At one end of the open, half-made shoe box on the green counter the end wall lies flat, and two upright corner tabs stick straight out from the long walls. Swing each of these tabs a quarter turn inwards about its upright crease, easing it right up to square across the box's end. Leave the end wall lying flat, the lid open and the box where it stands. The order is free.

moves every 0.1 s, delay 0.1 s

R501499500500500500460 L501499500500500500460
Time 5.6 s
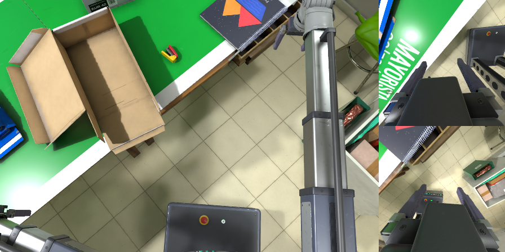C575 R582742386500600500600500493080e580680361 L371743253500600500600500493080e394680244

R496499496501498500460 L503499502501501500460
R488499491504496500460 L508499505503503500460
R477499484507493500460 L514498510506505500500
R468498478509490500460 L519498514509506499460
R461497473511487501460 L524497517511508498460
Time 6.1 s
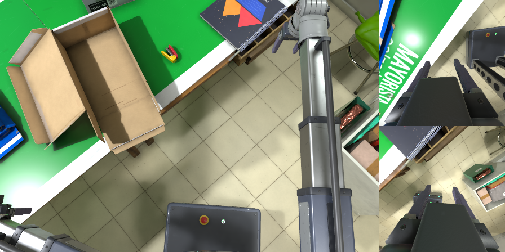C575 R574742381500600508600500502047e573680351 L375742257501600507599500488052e398680243

R456496470512486501460 L527496519512509498460
R453494467513485502462 L529494521513510498460
R452493466514484503500 L529493522513510497466
R451491466514484504500 L529492522513510496500
R452490468513484504500 L529490522513510496500
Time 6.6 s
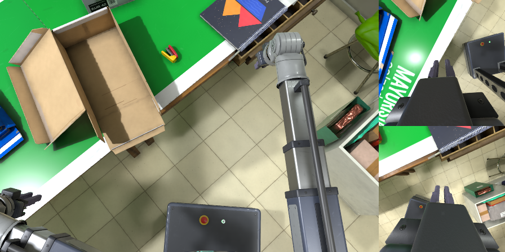C575 R551740366492596528596500527002e559680323 L388740266508596526596500472007e407680240

R451489468513484505500 L529489522513510496500
R453488468513485506500 L529488522513510496500
R452486467512485507500 L529487522513510495500
R452485467512484507500 L529485521512510494500
R451484467512484508500 L529484522512510494500
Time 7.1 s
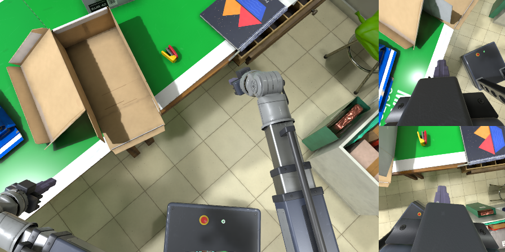C575 R527734350475586543586500551000e549680299 L402735277521588543590500456000e412680240

R452482467511484508500 L529483522512510494500
R453481467511484509500 L529482522512510493500
R452480467510484510500 L530481522511511492500
R454480469509485510500 L528482520511510493500
R458481472508486509500 L526481519510509493500
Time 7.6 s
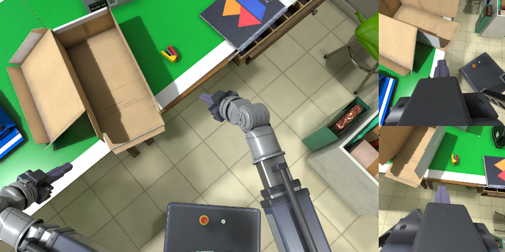C575 R504725334451573548570500571000e542680281 L416727287539575554581500441000e415680243

R466483477507488508500 L521484516508507494500
R473486481505491507500 L517487513506506495500
R482490488503494505500 L511491508504504497500
hold
L502497501
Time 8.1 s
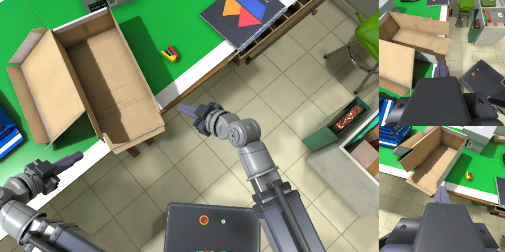C575 R492720327439564546560500580000e540680275 L423722292548567556576500435000e415680245

hold
R501499500
hold
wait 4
R502504500e501504500 L501503500e500504500
R502511500e501512500 L501510500e500512500
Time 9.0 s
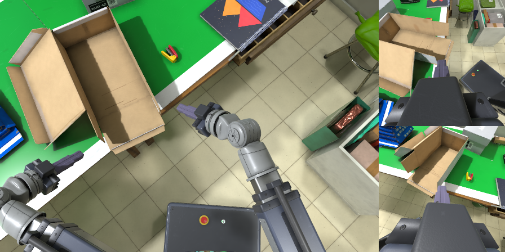C575 R492720326439564546560500580000e540680275 L423722293548567556576500435000e415680245

R501520501e500519501 L501519501e501519501
R500526501e499524502 L501526501e501524502
R500531500e498526502 L501531500e502526502
R501530500e499525501 L501529500e501525501
R501528500e500525501 L501528500501500499500e500525501
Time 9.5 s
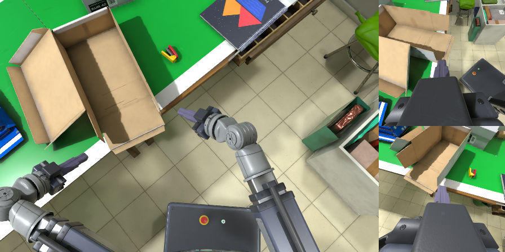C575 R492732327439565545560500580000e539691275 L423734293548568556576500435000e416691246

R501527500e500525501 L501527500e500525501
R501527500e500525500 L501527500e500525500
R501527500e500524500 L501526500e500524500
R501525500e501525500 L500525500e499525500
R501519500e502524498 L500519500e498524498
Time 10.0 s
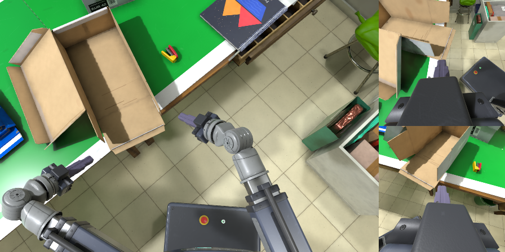C575 R492743326439565545560500580000e539701275 L423745293548568556576500435000e416701246

R501511500e502515499 L500511500e499515499
L501503500
hold
hold
hold
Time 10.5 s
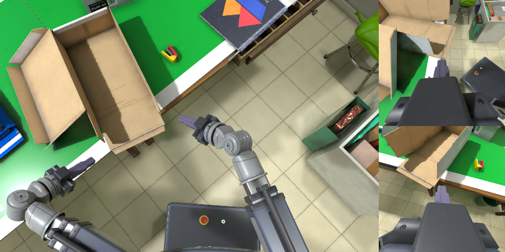C575 R492747326438564546560500580000e540707275 L423749293549567556576500435000e415707245

R495499508 L498499508
R490499515 L495499517
R485500523 L493499525
R482500525 L494499529
R479499524 L496499531
R477499519 L500499530
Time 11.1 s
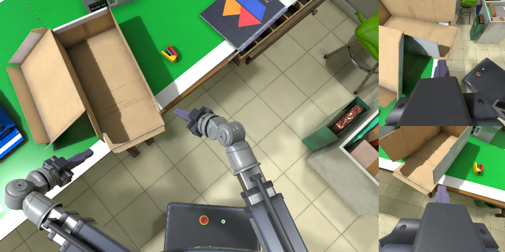C575 R486748335439564546560500580000e533707284 L421749302549567556576500435000e411707255

R476499512 L506499527
R475499505 L512499524500499500500
R474499498 L518499522500497500500
R472499494 L522499521500494500500
R471501493 L523500520500491501500
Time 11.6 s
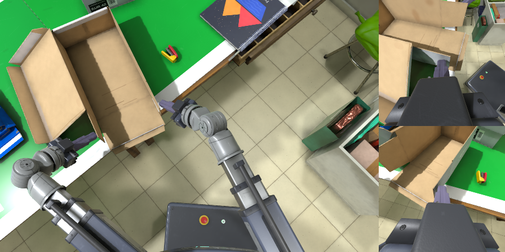C575 R475748339439564546560500580000e525707288 L424750314548567557576500436000e414707263

R470502494499499499500 L522501521499488501500
R470503498499499498500 L519502522498486501500
R471503502498500498500 L515502524498484501500
R472503507498500498500 L511502524498483502500
R474503510 L508503524498482501500
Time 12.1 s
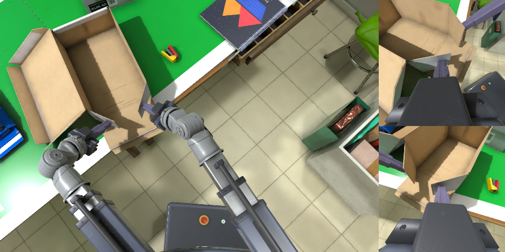C575 R459749338440567545560500580000e509707290 L434751325533569564589500455000e432707267

R479503512499499498500 L504502523498482501500
R483503512 L502502522498482501500
R487502511499500499500 L500501519499484501500
R490501509499500499500 L499500516499486500500
R493501508 L498500512499490500500
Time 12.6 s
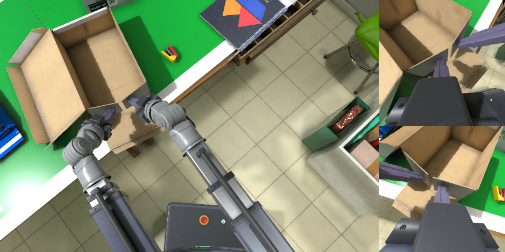C575 R449751343442569543559500580000e500707297 L436753336512572569598500482000e442707273

R496500506 L498500508499493500500
hold
R500499501 L501498501500498500500
L501498500
hold
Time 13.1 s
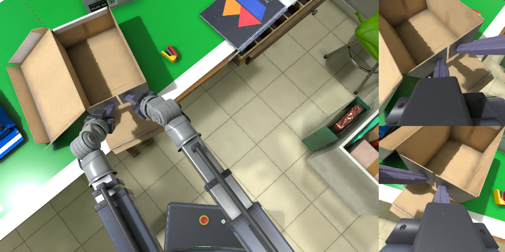C575 R448751345442570543559500581000e499707298 L435753339507572569600500491000e444707274

hold
R513497491500500501540 L496497487501507500540
R525496482501500502540 L491496473502514500540
R537494473502500503540 L486494461503518500540
R541493470502500503540 L484493457503519499540
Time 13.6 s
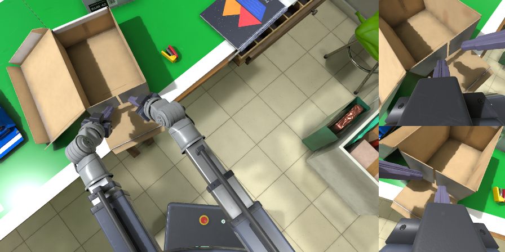C575 R453750341441568543559500581001e507707292 L432752332514571569598500480009e437707268

R545493469502500503540 L483493454503518499540
R544493469502500503540 L483493453503516499540
R542493470502500503540 L484493455503513499540
R539493472502500503540 L485493459503509499540
R532494478502500502538 L488495468502506499500
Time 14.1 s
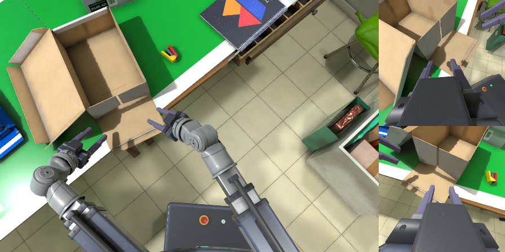C575 R474747326438564545559500581046e527707275 L424749311533566567589500455054e422707252

R523496484 L492496476501504499500
R513498492 L496498488
hold
L500500500
hold
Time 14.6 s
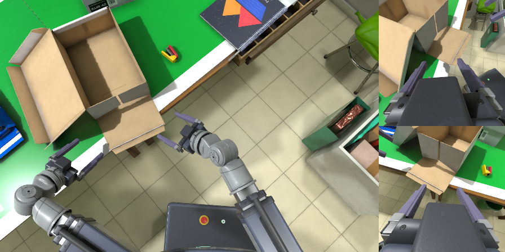C575 R482746320437562547559500581080e533707269 L421748302537564567587500451080e419707248

hold
L501499500
hold
hold
hold
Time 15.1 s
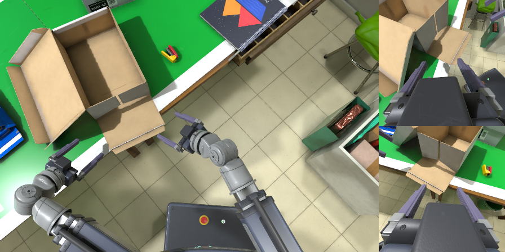C575 R481746320437562547559500581080e533707269 L421748302537565566587500451080e419707248

hold
hold
hold
hold
hold
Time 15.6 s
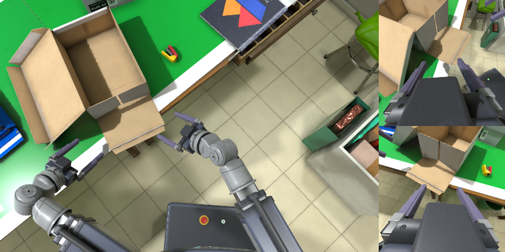C575 R481746320437562547559500581080e533707269 L421748302537565566587500451080e419707248

done
